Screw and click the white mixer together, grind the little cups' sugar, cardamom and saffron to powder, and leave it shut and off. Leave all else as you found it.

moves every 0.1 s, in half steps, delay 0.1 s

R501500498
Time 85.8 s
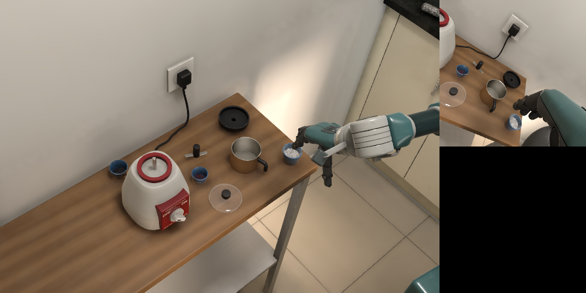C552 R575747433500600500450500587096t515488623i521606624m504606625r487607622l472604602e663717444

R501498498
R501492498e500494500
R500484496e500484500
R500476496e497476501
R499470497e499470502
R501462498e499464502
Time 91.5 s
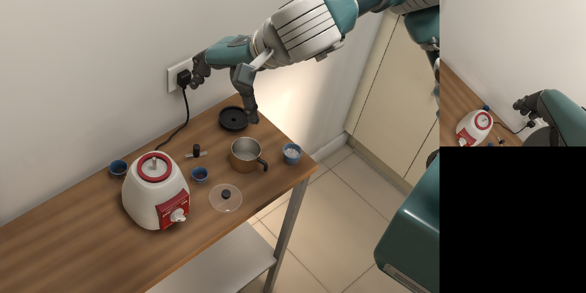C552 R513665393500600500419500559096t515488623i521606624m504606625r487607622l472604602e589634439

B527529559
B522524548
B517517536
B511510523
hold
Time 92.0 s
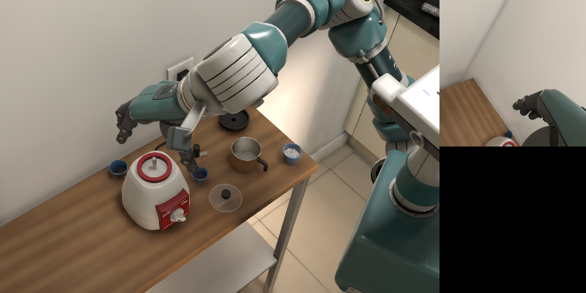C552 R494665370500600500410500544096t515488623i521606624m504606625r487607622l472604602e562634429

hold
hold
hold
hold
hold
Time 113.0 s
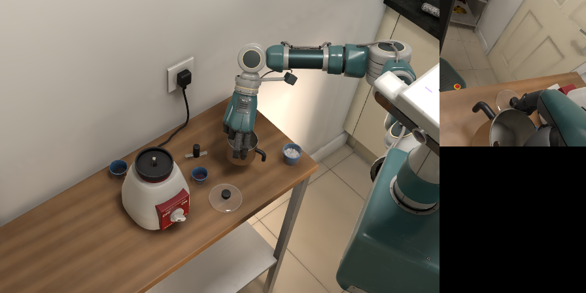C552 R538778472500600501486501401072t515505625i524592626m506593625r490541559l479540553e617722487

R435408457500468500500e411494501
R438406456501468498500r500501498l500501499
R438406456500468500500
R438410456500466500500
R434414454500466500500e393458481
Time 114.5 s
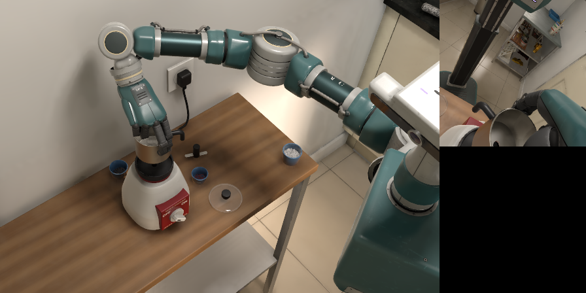C552 R486738440500600500557500418072t515505625i524592626m506593625r490542556l478541551e549698462

hold
R500524496504500501500
R499548497
R501556498504500500500
R503550499
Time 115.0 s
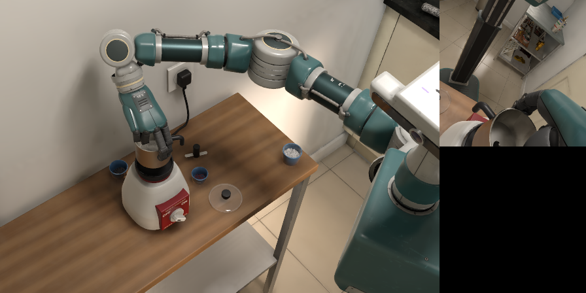C552 R486746441500600503557502418072t515505625i524592626m506593625r490542556l478541551e549702462

R503540497
R503528497500504500500
R501514496500518500500e510506508
R503512499500538500500t505542491i497478499m500478497r499501500l500501500e523506524
R501510496502564501500e543510543
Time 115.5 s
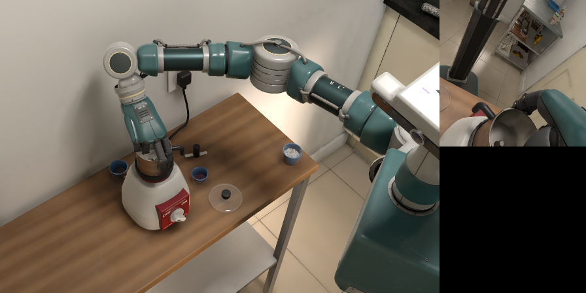C552 R486752441500600503546502411072t514505625i524592625m506593625r490542556l478541551e551705465

R503510497502584501500e568516557
R503510497502596501500e577514561
R503508497502602501500e584506559
R503508497502604501500e583500552
R503508497502602501500e574490542
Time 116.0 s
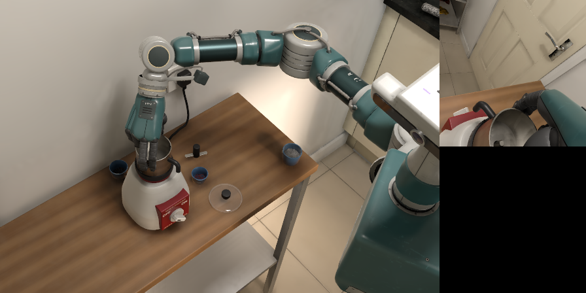C552 R487752440502600502463503407072t516505624i523592625m506592625r490543556l478542551e571706479

R503508497502598501500e565484532
R503508497500592500500e545474522
R501508496501588498500e531474514
R502506494501584498500t502543492i499478500
R501506496501584498500
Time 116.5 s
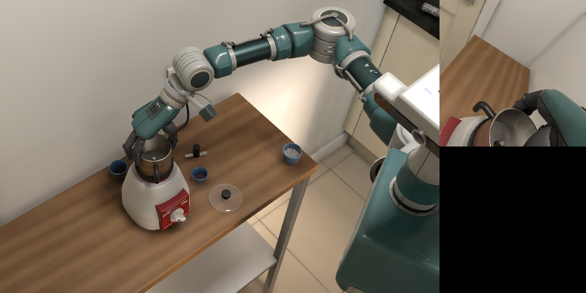C552 R487752440502600500407502464072t516505624i523592625m506592625r490543556l478542551e582700485

R501506496501586498500
R502506494503590499500
R501506496503594499500
R501506496501600498500
R500506496501600498500
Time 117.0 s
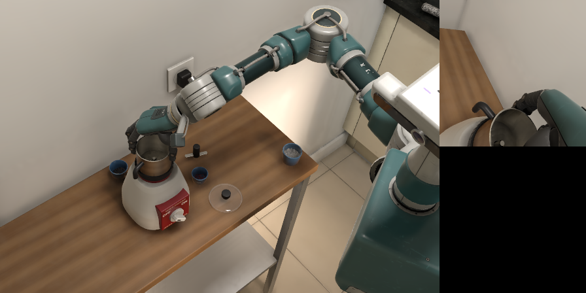C552 R487752439500600498410501545072t515505624i524592625m506593625r490543556l478542551e574699481

R500506496501596498500
R501504496501578498500
R501504498501556498500
R503504499499532497500
R503504497
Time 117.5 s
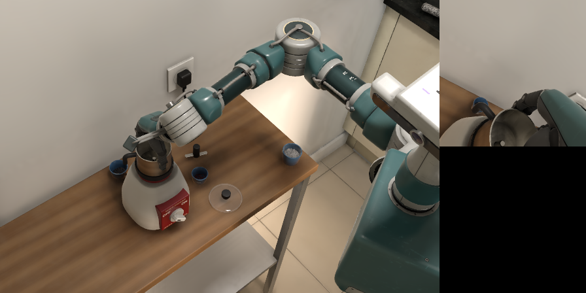C552 R486752439499600498452501588072t514505624i524592626m506592625r490543556l478542551e561702473

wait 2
Rt502525498i499488500m500488499
Rt500502500i500499500m500499500
R501502496t500499500i500501500m500501500
Rt500499500i500501500m500501500
R501498496t500499500i500502500m500502500
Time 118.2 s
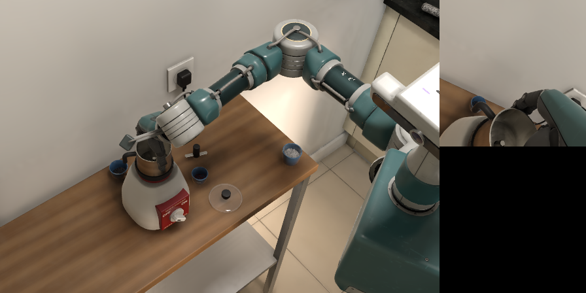C552 R486752439500600498453502588077t515502624i524594625m507594625r490543556l478542551e561702473

R501496496500500500500t500498500i500502500m500502500e500494500
R501490496t500491499i500508500m500508500r500499502l500499501e498486499
R501480496502498501500t500487499i499511499m500511500r500500504l501498505e498484499
R501464498500490500500t500490499r500499504l500498503
R499452497500478500500i499503499m500503500r500498506l501498505
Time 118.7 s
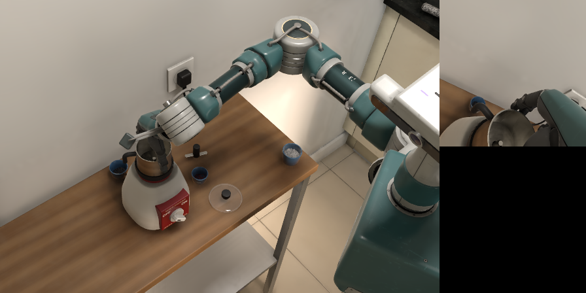C552 R486748439500600498450501587096t514490624i524605624m507605625r490542560l478540555e561698473

R501466498500446500500t501500500i500499500m500499500l501499504
R503486497500416500500i500497501m500497501r500499504l501499504
R504498500500400500500m500498500e577506545
R503500499500398500500t500501501r500500502
R501500498499398502500
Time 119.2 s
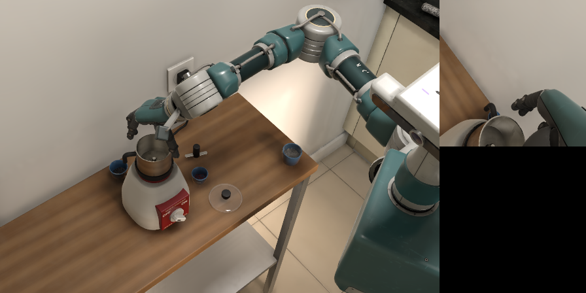C552 R487744439502600500405502532096t515490624i523603625m507603625r490540565l479539559e576697482

R501502496499402502500
R501500498499406502500e527496513
R501500498499412502500
R500498500497414501500
R501502498498412499500
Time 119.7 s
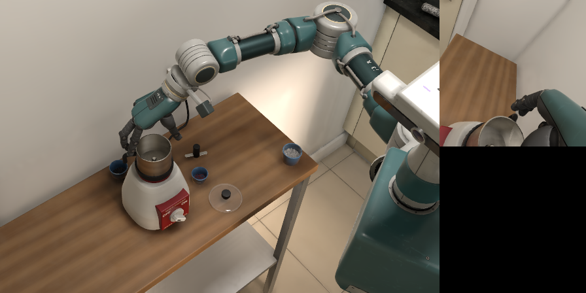C552 R487744440502600501414502450096t515491624i523603625m507603625r490540566l479539559e581699484

R501500498499408502500
R501500498499404502500
R501500498499400502500
R501500496500396500500e416502452
R501500496500396500500e415490443
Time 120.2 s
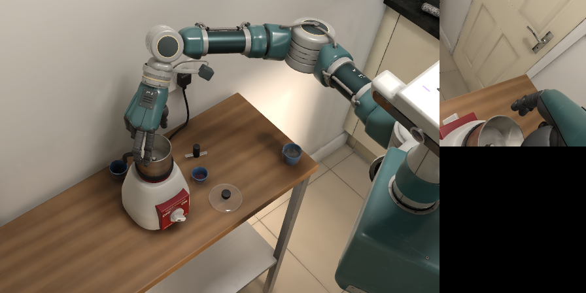C552 R486745440501600501485501401096t515491624i523603625m507603625r490540566l479539559e566704476

R501498498500400500500e416482436
R501498496500408500500
R501500498502428501500
R503498499503452499500
R504500500503476499500
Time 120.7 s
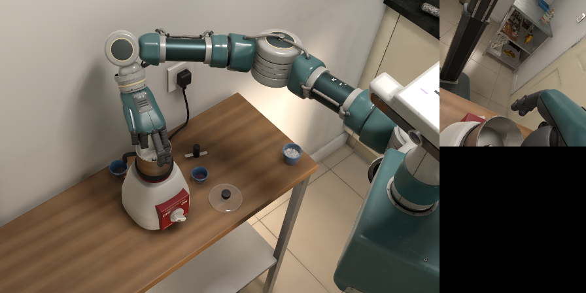C552 R486744440500600500554500416096t515491624i523603625m507603625r490540566l479539559e549701463

hold
hold
hold
R499514497t500504500i500496500m500496500
R499530497t500506502i500498501m500497501
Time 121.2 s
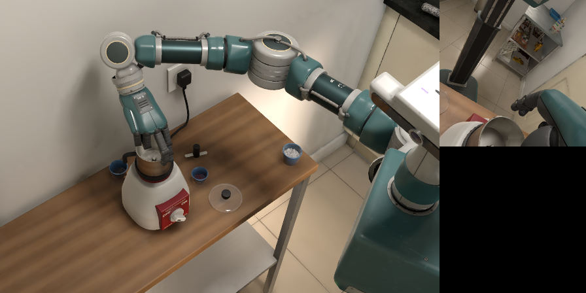C552 R486745440500600500557500418095t515491624i523602626m507603625r490540566l479539559e549702462

R501536496t500519504i500492502m500490501r500500498l500501498
R503532497t500503500i500497500m500496500r500500501l500500501e499512497
R503520497m500496499r500500501e499504497
Rt500491498i500505499m500496500
Rm500495500
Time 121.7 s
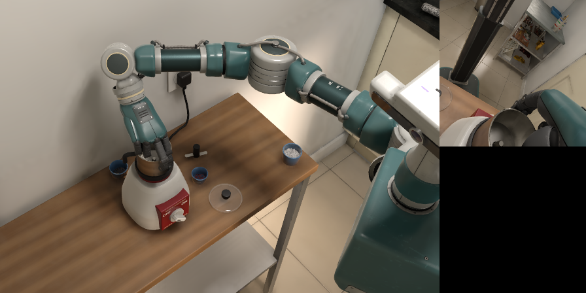C552 R486752440500600501557500418084t515497625i523598626m507595625r490540566l478539560e549704462

Rm500495500
Rt500508502i500496501r500500499l501500499
Rt501526502i500488502m500489499r500500497l501500498
R501500498t502542500i499480503m499481498l501500497
R501500498500504500500t502542498i499481502m499478497r500500497
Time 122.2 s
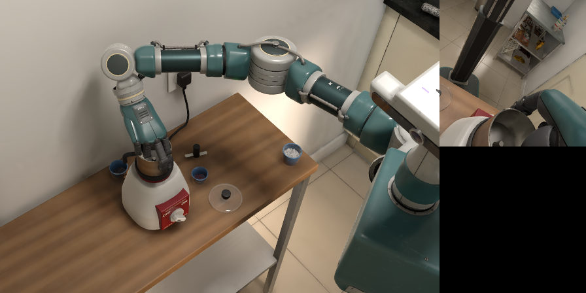C552 R486752440500600500557500418075t515504626i524595627m506592625r490540564l479539558e549704462

R501500496500522500500t501536496i499482501m499475496r500500497l501500497
R503500497500544500500i499482501r500500497
R503502497502568501500t501536496m500476496r500500497l501501498
R503502499502588501500i498485501r500500497l500500498e571510560
R503502499502598501500
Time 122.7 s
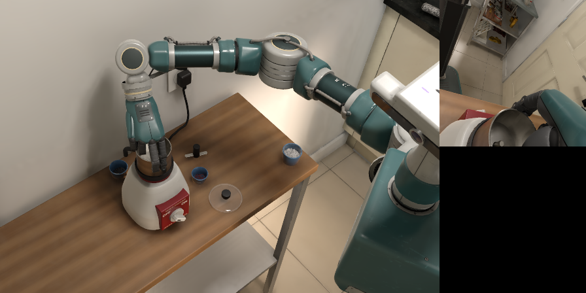C552 R486752440500600501514501401073t515504626i524592627m506591625r490540560l479539555e559706472

R503502499502600501500r500501497l500500498e585498557
R503502499502600501500
R503504497502600501500
R503504497502594501500r500501498l500501499e561476531
R503504497502588501500
